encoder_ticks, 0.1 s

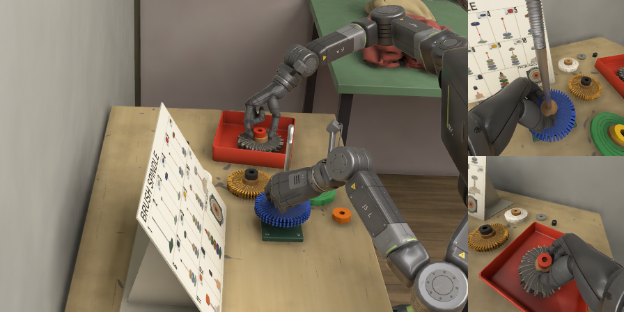R joints 75 77 -77 111 -100 35 -136, 511 -277 38, 0 50 -86, 100 0 0, 21, tips 15 22 124, 15 71 125, 6 45 62, -10 43 56, -22 42 51. L joints 56 42 -47 124 45 -74 74, 491 77 75, 0 -50 -87, -100 0 0, 22, tips 15 -21 124, 15 -71 125, 6 -45 62, -10 -43 56, -22 -42 51. Torso joints 175. Base. Camera 724 1479 1027, -7 -85 -51, -100 5 6
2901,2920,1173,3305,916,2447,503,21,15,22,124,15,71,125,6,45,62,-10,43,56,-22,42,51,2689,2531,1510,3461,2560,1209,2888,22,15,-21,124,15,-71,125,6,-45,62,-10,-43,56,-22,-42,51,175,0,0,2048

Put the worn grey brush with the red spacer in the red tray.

2899,2920,1171,3306,913,2446,504,6,15,37,121,17,56,122,6,44,63,-10,43,56,-21,41,51,2689,2532,1510,3461,2561,1209,2887,23,16,-21,124,15,-73,125,6,-44,63,-10,-43,56,-21,-42,51,175,0,0,2048
